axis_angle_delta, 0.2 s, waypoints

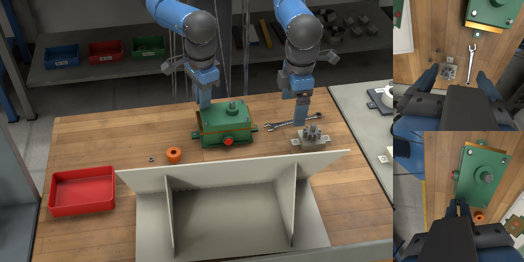R 476 -41 94, 0 0 -100, 89 46 0, 12. L 526 187 101, 0 0 -100, -99 -11 0, 94. Base. Camera 1353 -45 839, -72 -1 -70, 2 100 -4

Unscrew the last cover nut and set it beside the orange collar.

right position: 0.0 0.0 0.2; rotation: 0.00 -0.02 1.00 26.0; gripper: 0.0
left position: 0.0 0.0 0.0
base: 0.0 0.0 0.0
